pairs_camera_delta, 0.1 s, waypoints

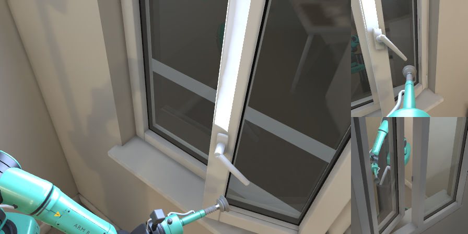R 124 219 826, 90 -29 32, 43 62 -65, 40. Camera 2130, 1 -71 -71

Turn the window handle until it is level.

position x=+5 y=-4 z=-5 rotation rx=+0.8 ry=+0.4 rz=-0.2
